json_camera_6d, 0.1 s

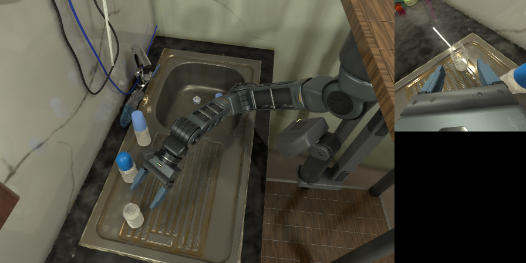R -154 187 818, -54 83 11, -75 -54 39, 76. Camera 868, 0 -59 -81
{"arm": {"position": [-0.154, 0.187, 0.818], "rotation": [-0.385, -0.125, -0.914, -0.747, -0.540, 0.388], "gripper": 0.076}}

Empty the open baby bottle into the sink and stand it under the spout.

{"arm": {"position": [-0.165, 0.205, 0.820], "rotation": [-0.385, -0.125, -0.914, -0.747, -0.539, 0.388], "gripper": 0.076}}
